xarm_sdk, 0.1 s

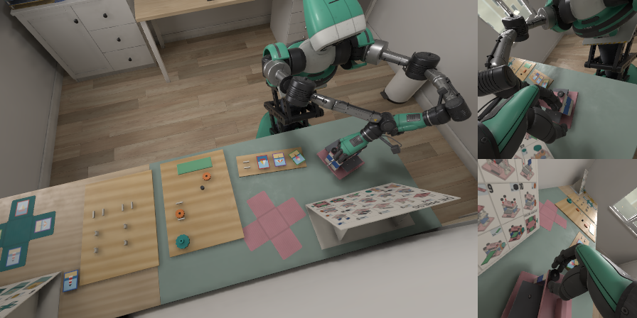R 579 -55 123, 1 0 -100, 11 -99 0, 25, tips 14 26 124, 24 66 126, 6 65 124, -10 41 58, -22 41 52. L 541 144 197, 0 0 -100, 49 87 0, 34, tips 15 -22 124, 23 -71 126, 7 -71 125, -10 -40 66, -22 -39 59. Base. Camera 887 -566 1021, -43 8 -90, 25 97 -4
right.set_servo_cartesian([578.9, -55.3, 122.7, 179.8, -0.4, 6.5])
right.set_gripper_position(219)
right.move_thumb(14.3, 25.6, 124.5)
right.move_index(23.8, 65.8, 125.6)
right.move_middle(6.0, 65.0, 124.5)
right.move_ring(-9.6, 40.9, 58.1)
right.move_little(-21.9, 41.4, 52.3)
left.set_servo_cartesian([540.7, 144.0, 196.8, -179.9, -0.3, 150.6])
left.set_gripper_position(301)
left.move_thumb(15.0, -22.0, 124.0)
left.move_index(23.3, -71.2, 125.6)
left.move_middle(6.6, -70.9, 125.4)
left.move_ring(-9.8, -40.0, 65.6)
left.move_little(-21.7, -38.9, 59.1)
base.move(0.0, 0.0, 0.0)

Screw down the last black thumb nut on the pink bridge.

right.set_servo_cartesian([578.9, -55.3, 122.4, 179.9, -0.3, 6.6])
right.set_gripper_position(276)
right.move_thumb(14.7, 22.7, 124.5)
right.move_index(23.8, 70.3, 125.5)
right.move_middle(6.0, 68.9, 124.8)
right.move_ring(-9.6, 40.9, 61.7)
right.move_little(-21.4, 40.3, 56.4)
left.set_servo_cartesian([540.6, 144.0, 196.8, -180.0, -0.2, 150.7])
left.move_thumb(14.9, -22.0, 123.9)
left.move_index(23.3, -71.1, 125.6)
left.move_middle(6.0, -71.7, 125.1)
left.move_little(-21.5, -38.9, 59.2)
